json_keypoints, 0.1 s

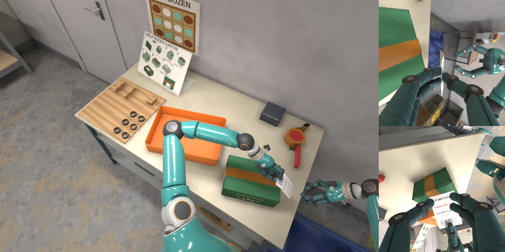R 561 -24 213, -27 50 -83, -95 -25 16, 29, tips 0 -24 145, 12 23 147, -12 23 147. L 511 93 230, 28 -74 -61, 24 -56 79, 0, tips 0 7 145, 12 -6 146, -12 -5 145. Base. Camera 5 71 1117, 35 44 -83, 78 -63 -1
{"right": {"points": [593.9, -83.5, 312.4, 584.9, -17.9, 209.4, 538.0, -30.3, 217.3], "thumb": [0.0, -23.6, 145.2], "index": [11.5, 22.8, 146.7], "middle": [-11.5, 22.6, 146.7]}, "left": {"points": [477.8, 182.4, 303.4, 513.1, 87.4, 238.4, 508.4, 98.7, 222.5], "thumb": [0.0, 6.9, 144.8], "index": [11.5, -5.7, 145.7], "middle": [-11.5, -5.4, 145.5]}, "base": [0.0, 0.0, 0.000]}

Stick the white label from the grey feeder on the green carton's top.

{"right": {"points": [593.8, -83.4, 312.4, 585.0, -17.9, 209.3, 537.9, -30.2, 217.3], "thumb": [0.0, -23.0, 145.2], "index": [11.5, 22.8, 146.4], "middle": [-11.5, 23.0, 146.3]}, "left": {"thumb": [0.0, -7.6, 137.1], "index": [11.5, 3.3, 141.0], "middle": [-11.5, 3.2, 142.0]}, "base": [0.3, 0.0, 0.001]}
